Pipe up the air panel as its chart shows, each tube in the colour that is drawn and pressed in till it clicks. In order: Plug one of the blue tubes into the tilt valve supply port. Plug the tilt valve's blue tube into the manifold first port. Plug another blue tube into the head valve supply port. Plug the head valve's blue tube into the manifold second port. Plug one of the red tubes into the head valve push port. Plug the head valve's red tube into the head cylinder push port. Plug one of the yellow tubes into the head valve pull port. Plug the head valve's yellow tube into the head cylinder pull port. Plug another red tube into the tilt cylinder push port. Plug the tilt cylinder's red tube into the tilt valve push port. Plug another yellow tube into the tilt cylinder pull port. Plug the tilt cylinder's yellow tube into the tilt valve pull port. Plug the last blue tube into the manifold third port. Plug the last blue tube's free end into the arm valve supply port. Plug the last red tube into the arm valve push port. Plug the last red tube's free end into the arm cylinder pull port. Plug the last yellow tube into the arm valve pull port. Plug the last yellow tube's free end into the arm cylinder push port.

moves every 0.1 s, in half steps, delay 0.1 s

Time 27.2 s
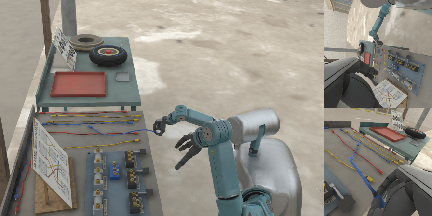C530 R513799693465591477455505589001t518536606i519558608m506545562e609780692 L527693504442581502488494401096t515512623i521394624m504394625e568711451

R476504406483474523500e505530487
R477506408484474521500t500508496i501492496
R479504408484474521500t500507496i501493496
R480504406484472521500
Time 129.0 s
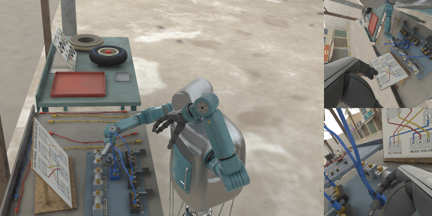C530 R462814641564541435426509434002t517534607i519558608m506545562e504791735 L514693531448581473538494408096t515512623i521394624m504394625e576711505

hold
hold
hold
hold
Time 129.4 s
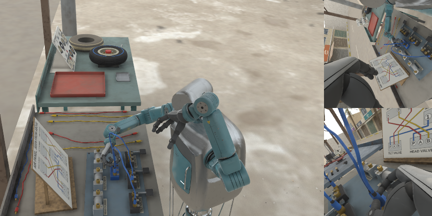C530 R462814641564541435426509434002t517534606i519558608m506545563e504791735 L514693531448581473538494408096t515512623i521394624m504394625e576711505

hold
hold
hold
hold
hold
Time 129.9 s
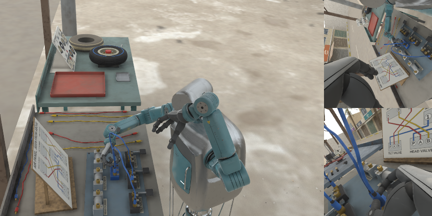C530 R462814641564541435426509434002t517534606i519558608m506545563e504791735 L514693531448581473538494408096t515512623i521394624m504394625e576711505

hold
hold
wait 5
R500500498
R500502498500500502500
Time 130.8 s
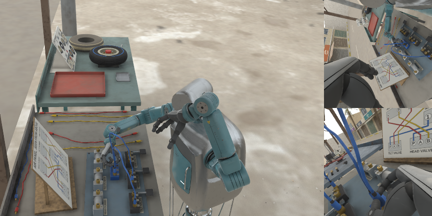C530 R462814641564541435426509434002t517534606i519558608m506545563e504791735 L514693531448581473538494408096t515512623i521394624m504394625e576711505

R500504498
R500506500
R500508500
R500508500
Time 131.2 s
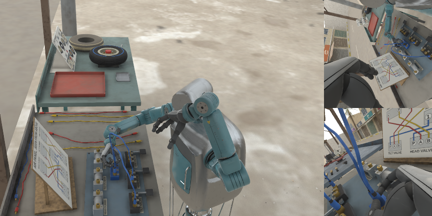C530 R462815641563541434426509434002t517534606i519558608m506545563e504791735 L514693531448581473538494408096t515512623i521394624m504394625e576711505

hold
Rt502509496i502490493
Rt502511495i502488492
Rt502513494i502486491
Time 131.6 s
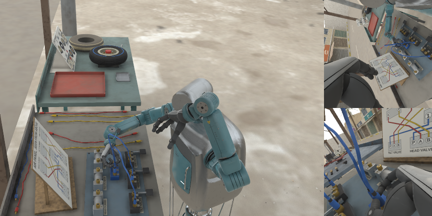C530 R462815641563541434426509434002t519534606i520557607m506545563e504792735 L514693531448581473538494408096t515512623i521394624m504394625e576711505

Rt500508497i500490494m500500499
Rt500507498i500491495
Rt501509497i502490494
Rt501511495i502488492
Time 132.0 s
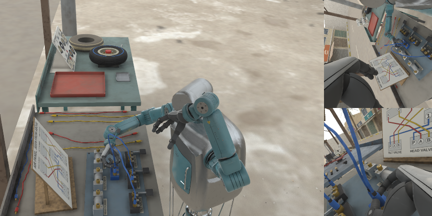C530 R462815641563541434426508434002t518534606i518558607m506545562e504792735 L514693531448581473538494408096t515512623i521394624m504394625e576711505

Rt501512495
Rt501511495
Rt501514493
Rt501516492i495489492
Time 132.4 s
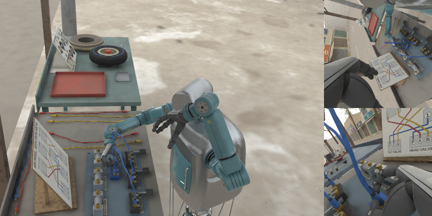C530 R462816641563541435426509434002t519533607i527554606m506545562e504792735 L514693531448581473538494408096t515512623i521394624m504394625e576711505

Rt502518491i495488492m500500501
Rt502519490i497485490
hold
Rt503517491
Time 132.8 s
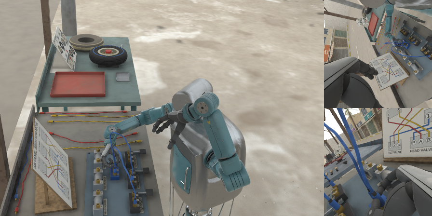C530 R462815641563541434426509434001t518535606i520557608m506545563e504792735 L514693531448581473538494408096t515512623i521394624m504394625e576711505

hold
hold
hold
hold
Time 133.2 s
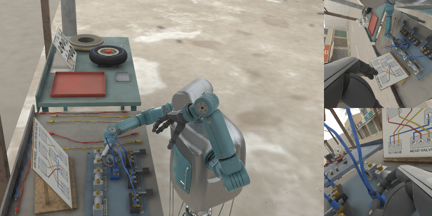C530 R462815641563541434426508434001t518535606i520557608m506545563e504792735 L514693531448581473538494408096t515512623i521394624m504394625e576711505

hold
hold
hold
hold
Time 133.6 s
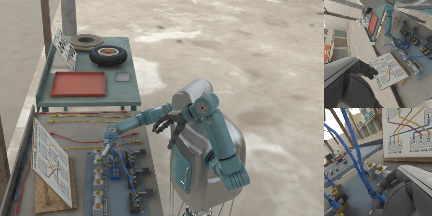C530 R462815641563541434426508434001t518535606i520557608m506545563e504792735 L514693531448581473538494408096t515512623i521394624m504394625e576711505

hold
R499504506498500502500
R496506509495500505500
R497508507
